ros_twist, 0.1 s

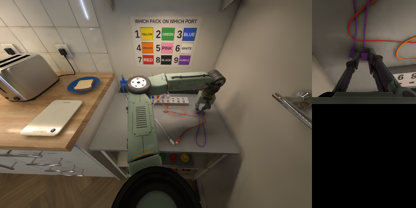R 699 -280 20, 9 -2 -100, 18 98 0, 24. Base. Head 1 45. Camera 238 1 529, 71 1 -70, 1 -100 0

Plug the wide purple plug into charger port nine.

twist: {linear: {x: -0.031, y: 0.002, z: -0.010}, angular: {x: 0.00, y: 0.00, z: 0.00}}
gripper: {position: 0.024}
cmd_vel: {linear: {x: 0.000, y: 0.000}, angular: {z: 0.00}}
head: {pan: 0.00, tilt: 0.00}
